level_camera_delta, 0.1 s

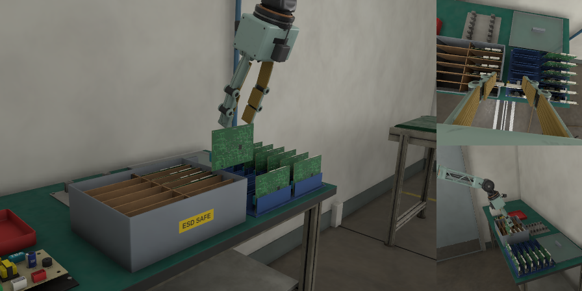R 54 158 950, -26 93 27, 70 -1 71, 74. Base. Camera 1160, 1 24 97, 100 -2 0

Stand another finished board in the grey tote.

R464499459500499501492 B500500500
